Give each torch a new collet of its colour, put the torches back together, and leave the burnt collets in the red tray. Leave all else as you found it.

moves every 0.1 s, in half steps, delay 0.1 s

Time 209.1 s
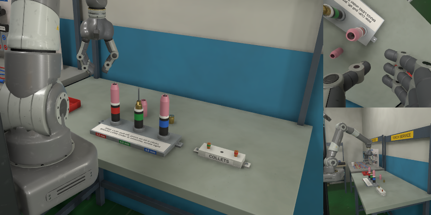C525 R452587525497600500400497500026t500474676i530523678m500523679r470523678e442480434

R606494444499568498500
R606498441499568498500
R606500441497568500500
R606500441497568500500
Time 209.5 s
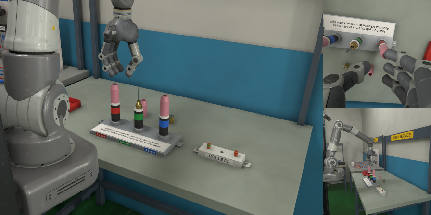C525 R476586512497600501414497551026t500474676i530523678m500523679r470523678e445478427

R608500443498570497500
R606500444498568497500
R605500442499566498500
R605500442499564498500
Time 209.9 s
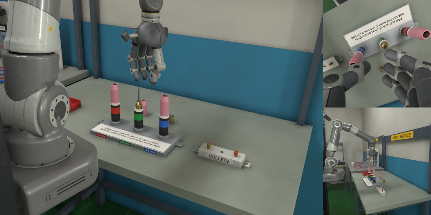C525 R496586501499600501446498584026t500474676i530523678m500523679r470523678e447478425

R606502444499562498500
R606510444499560498500
R602522445499558498500
R591548451497554500500e532518544
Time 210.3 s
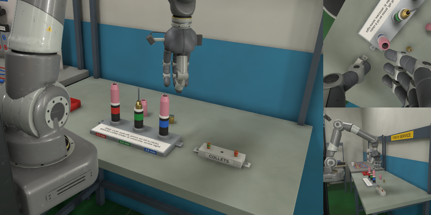C525 R520588488499600501491499600026t500474676i530523678m500524679r470523678e452479426

R580572457499552498500
R568592464499548498500
R559598466499542498500
R550598473500534497500
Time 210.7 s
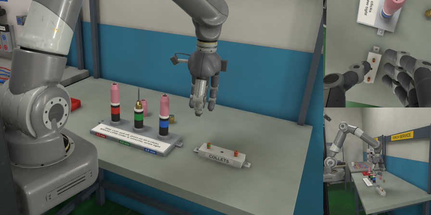C525 R539607478499600500534501594026t500474676i530523678m500524679r470523678e464486440

R539594479500526497500
R523582487502514499500
R509568495
R500552500
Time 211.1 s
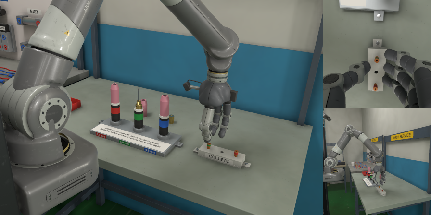C525 R545625475499600500546500589026t500474676i530523678m500524679r470523678e474493448

R497536502
R497518502
hold
R500500500
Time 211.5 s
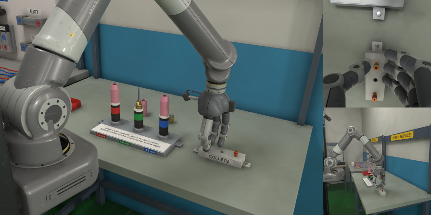C525 R544630475500600500545500589026t500474676i530523678m500524679r470523678e476495450

hold
Rt500504500m500498500
hold
Rt500504500
Rt500505500m500498500
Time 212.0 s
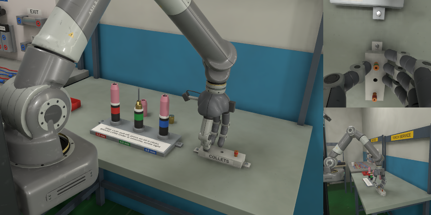C525 R545630475500600500545500589021t500477676i530523678m500522678r470523678e476495450

Rt500505500m500497500
hold
Rm500497500
Rm500497500
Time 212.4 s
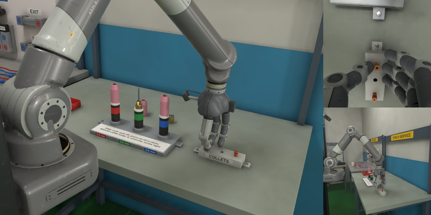C525 R545630475500600500545500589014t500482676i530523678m500519678r470523678e476495450

Rt500502499m500497500
Rm500496499
Rt500503499m500496499
Rt500503499m500496499
hold
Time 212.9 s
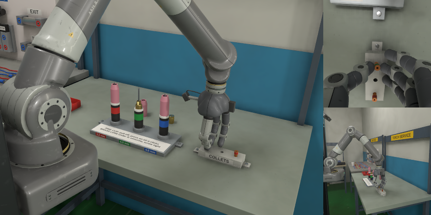C525 R545630475500600500545500589009t500483676i530523678m500515678r470523678e476495450

Rt500503499
hold
R500498500m500496499
R500490500
R500480500t500503500
R499464498
R499454498
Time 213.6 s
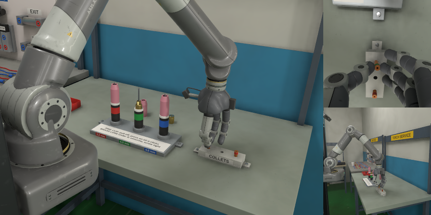C525 R545626475500600500545500589009t500483676i530523678m500515678r470523678e474493448

R500452500e477484490
R501458502
R501476502
R500492500
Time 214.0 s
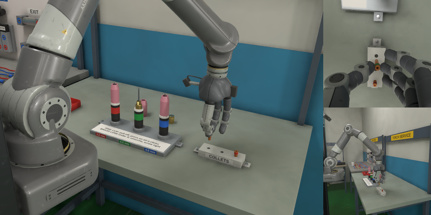C525 R544617475500600501545499589009t500484677i530523678m500516679r470523678e470490445

R500500500
hold
R497498500500498500500
R488482504500488500500
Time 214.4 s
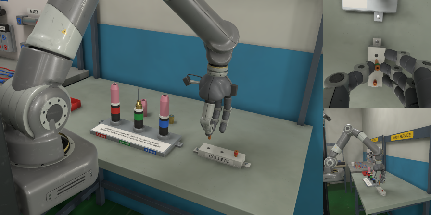C525 R544617475500600500545500590009t500484677i530523678m500516679r470523678e470490445

R476460511500472500500
R459434520500446500500
R447416527502422499500
R444408529503406500500
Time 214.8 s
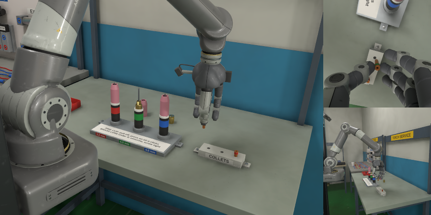C525 R536604479500600501507499600009t500484677i530523678m500516679r470523678e462484436

R444410529501398502500
R442418530501396502500
R436428533502396503500
R427448537501394504500
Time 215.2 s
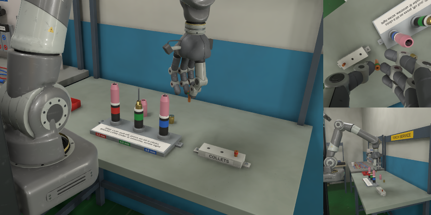C525 R523586486499600503434497575009t500484677i530523678m500516679r470523678e455479425

R418468542501394504500
R409486549501396504500
R402496550501398504500
R400504551501404504500
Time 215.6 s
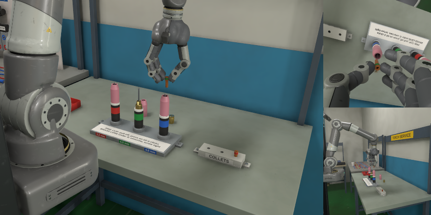C525 R503581496495600500400495505009t500484677i530523678m500516679r470523678e450478422

R403508549500414503500
R423508538500438503500
R449506525500464503500
R477504513500484503500
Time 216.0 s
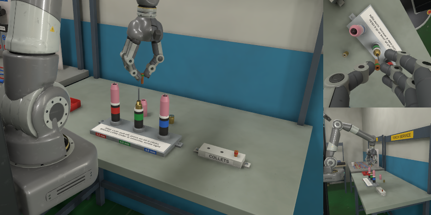C525 R487583504494600497409494459009t500484677i530523678m500516679r470523678e449478424

hold
R500500500
hold
R500500500
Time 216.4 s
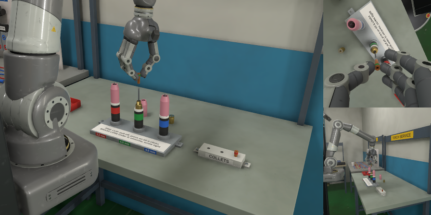C525 R485583505493600497411493455009t500484677i530523678m500516679r470523678e449478425

R500506500502500499500
R500512500
R502512499
R502514499
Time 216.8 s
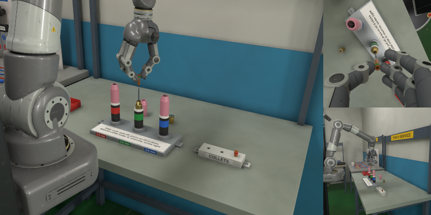C525 R485585505494600497411493455009t500484677i530523678m500516679r470523678e449478425

R500514500
R500516500
R500522500
R500528500
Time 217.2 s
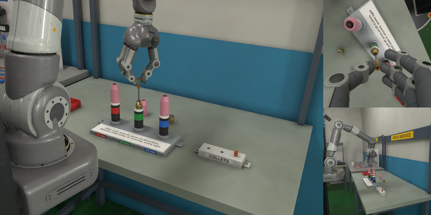C525 R485589505494600497411493455009t500484677i530523678m500516679r470523678e449478427

R500536500
R500544500
R500546500
R500542500
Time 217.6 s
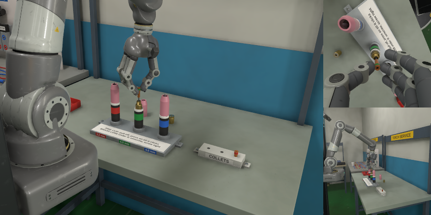C525 R485599505494600497411493455009t500484677i530523678m500516679r470523678e451480431

R500534500e501506517
R500524500e497504512
R499516498
R500512500
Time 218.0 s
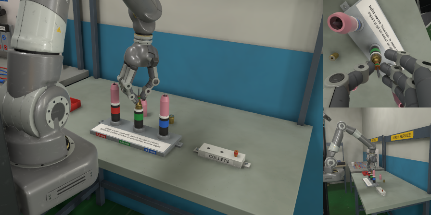C525 R485605505494600497411493455009t500484677i530523678m500516679r470523678e452481434

hold
hold
hold
hold
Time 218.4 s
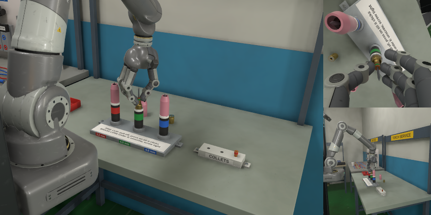C525 R485605505494600497411493455009t500484677i530523678m500516679r470523678e452481434

Rt500500499m500497499
R500500500500502500500t500500499m500499500
Rt500499500i500501500m500501500r500501500
R500496500t500498500i500503500m500502500r500503500
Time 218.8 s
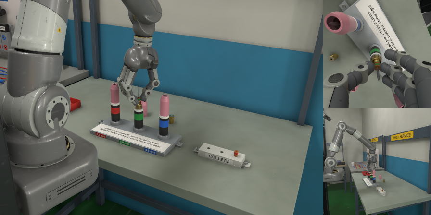C525 R485605505494600497410493456010t500483676i530523678m500516679r470523678e452481434

R500480500t500497500i500504500m500504500r500504500
R502462499t500496500i500505500m500505500r500505500
R503442500t500488500i500508500m500511500r500508500
R507432505i500505500m500509499r500505500
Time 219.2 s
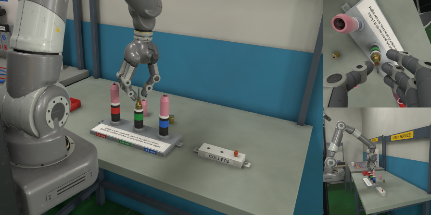C525 R486597505494600498410494456021t500478676i530529678m500522679r470529678e450480430

R522442518500502500500t500493499i500501500m500506499r500501500
R540466535i500496500r500497500
R560494550500504497500
R572520558500506497500
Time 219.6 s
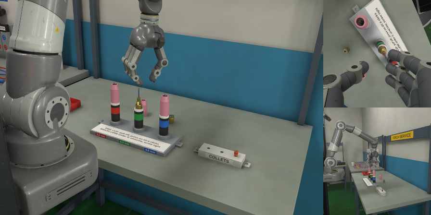C525 R494589512495600498410495458034t500471676i530528678m500528678r470529678e453481434

R568550556502506496500i500499500
R560578550503508495500m500499500r500499500
R551594541503508495500
R543598535503506495500
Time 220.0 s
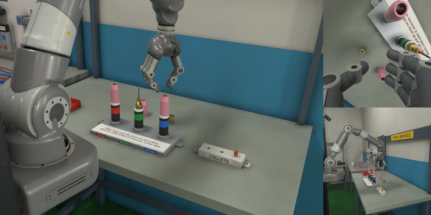C525 R507604523497600499407497463034t500471675i530527678m500527678r470528678e463490449

R536598530503506495500e526544559
R530590525
R518570516
R511548507
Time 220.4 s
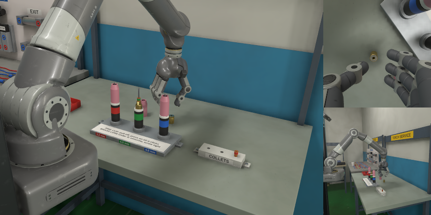C525 R513622528499600499406499465033t500471675i530527678m500527678r470527678e467498459

R503524500
hold
hold
R500520500
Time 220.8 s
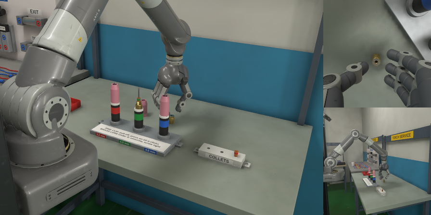C525 R514626529499600500406499465033t500471675i530527678m500527678r470527678e469500461

R501538502
R503544500
R502538499
R499524498
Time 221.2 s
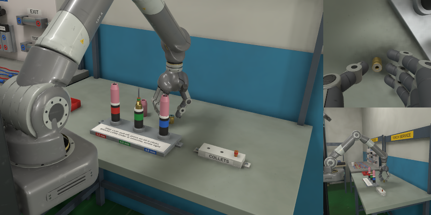C525 R515634529499600500406499465033t500471675i530527678m500527678r470527678e471503464

hold
hold
hold
Rt500506500m500497501
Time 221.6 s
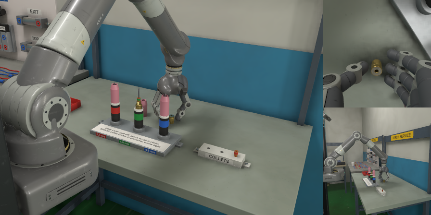C525 R514636529499600500406500465033t500471675i530527678m500527678r470527678e472504465

hold
Rt500506500m500497501
Rm500497501
Rm500497501
Rm500497500
Rm500496500
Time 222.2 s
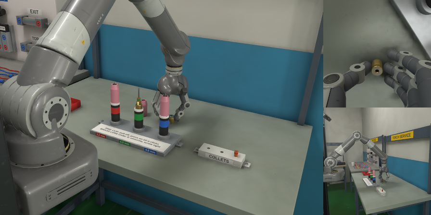C525 R514636529499600500406500465021t500477675i530527678m500521679r470527678e472504465

Rm500496500
Rm500496500
Rm500495499
Rt500500501
Rt500501501m500495499
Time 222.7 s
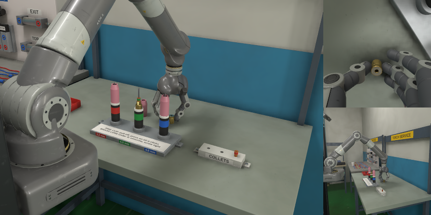C525 R514636529499600500406500465019t500476676i530527678m500519680r470527678e472504465

R500496500
R500480500t500503500
R499460498t500504498
R491434492499502498500
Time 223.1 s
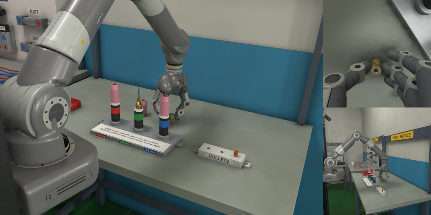C525 R514631529500600500406500465018t500477677i530527678m500518680r470527678e471502463

R483414485e466456463
R473400478500502500500e459450451
R465396472e457448442
R464396467498502501500
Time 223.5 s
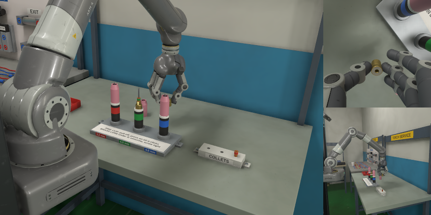C525 R510613525500600501406501467018t500477676i530527678m500518680r470527678e465494456

R461398467498504501500
R450410460498504501500
R440424450498504501500
R430452443
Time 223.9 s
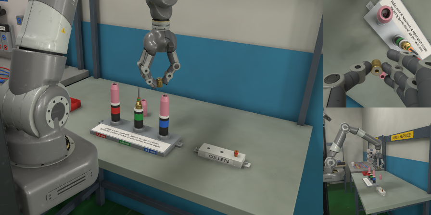C525 R498590515500600501405500470018t500477676i530527678m500518680r470527678e453482436

R428478442
R443494454497502500500
R461498467
R480500485
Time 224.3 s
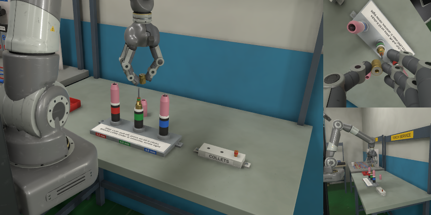C525 R486587505501600500404501471018t500477676i530527678m500518680r470527678e447477424

R495500497
hold
hold
R499514498499500508500
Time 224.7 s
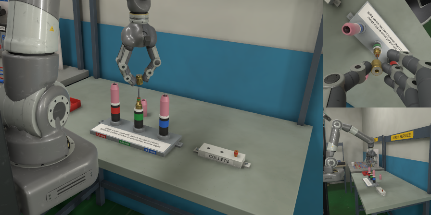C525 R485588505500600500404500471018t500477676i530527678m500518680r470527678e446477424

R500528500496500514500
R503542500497500510500
R500546500
R499540498
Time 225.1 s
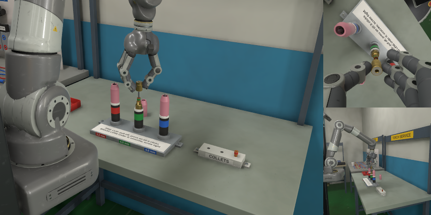C525 R485595505494600498405493471018t500477676i530527678m500518680r470527678e449479428

R500534500
R501530502
R500526500
R499522498
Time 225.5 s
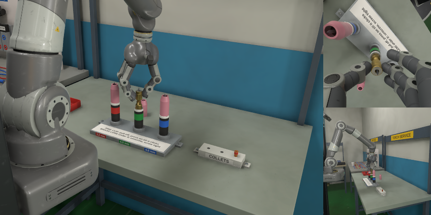C525 R485602505494600498405494471018t500477676i530527678m500518680r470527678e451480432

R499516498
R502508499
Rt500501500
hold
Rt500500501
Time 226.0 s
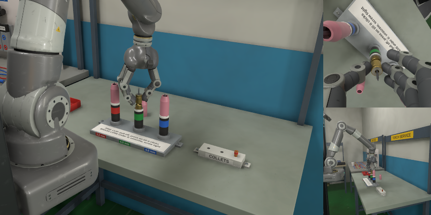C525 R485605505494600498405494471018t500477676i530527678m500518680r470527678e451481433

Ri500497500m500495498r500496500
R500502500500500497500i500489500r500488500
R503502500502500493500t500501499i500489500r500488500
R506500501501502492500t500503499i500497500r500498500
R507500502502504493500t500516494i500499498m500488496r500498498
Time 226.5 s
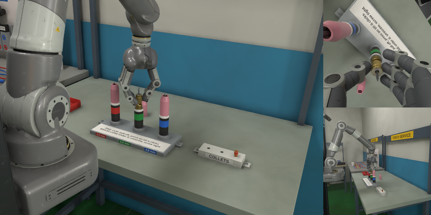C525 R485605505498600499404497471018t500477676i530518678m500519680r470517678e450480433

R507500502502514496500t500528487i500493495m500480492r500492495
R506500501500530497500t500535481i500486494m500473489r500486493
R504500499499560498500t500532482m500471488
R500500497500586497500i500492498m500467487r500493498
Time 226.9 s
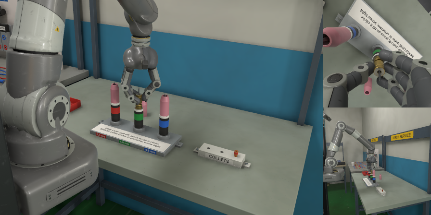C525 R487605505499600500400499497014t500486674i530507672m500523680r470506672e450480433

R496500495500596497500t500528484m500464485
R496498495500598500500t500528485m500463485r500498500
R496498498500598500500i500499500r500498500
R496500498499596498500e482500504
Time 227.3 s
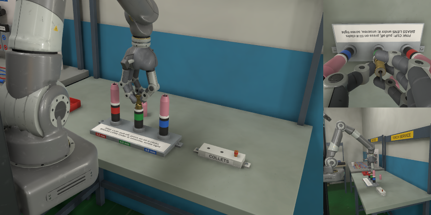C525 R486605504499600500419499558014t500486674i530504672m500524681r470503671e449480432

R494500499499596498500
R496500501499596498500t500525487r500501500
R496500501499596498500t500524488i500501501m500464486r500502501
R496500501499596498500t500523489i500502501
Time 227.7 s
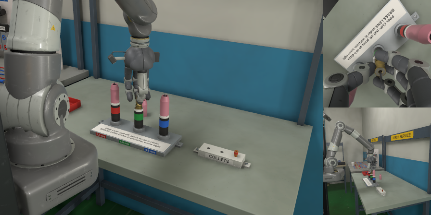C525 R485605503500600501488499599014t500486674i530504672m500524681r470503672e445480432

R497500502497598500500t500522489i500502501m500465486r500502501
R497500502497598500500t500521490i500502501m500466487r500502501
R497500502499598498500t500520490i500503501m500467487r500503501
R498500501500600500500t500519491
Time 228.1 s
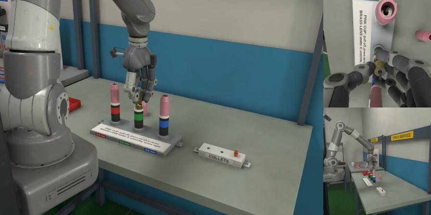C525 R484605504501600500559499581015t500485675i530506673m500523681r470505673e443480433

R500502503498600501500i500502501m500468488r500502501
R500502503498602501500
R500500503500602500500e484502512
R501502502500602500500
